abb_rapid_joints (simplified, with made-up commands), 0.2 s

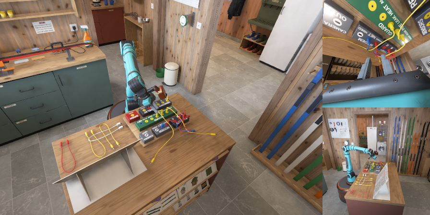R joints -1 -7 100 33 77 -78, 625 126 199, 17 53 -83, -96 28 -2, 30. Base. Camera 1442 -66 979, -71 20 -67, 23 97 4
MoveAbsJ [-0.8,-6.8,100.4,32.8,76.7,-78.0], v10, fine, tool0;
g_MoveTo 29.5;
Set_base [0.0,0.0,0.0];

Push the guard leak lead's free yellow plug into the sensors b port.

MoveAbsJ [-3.5,4.3,85.6,16.8,89.6,-88.9], v400, fine, tool0;
Set_base [0.1,0.1,0.0];
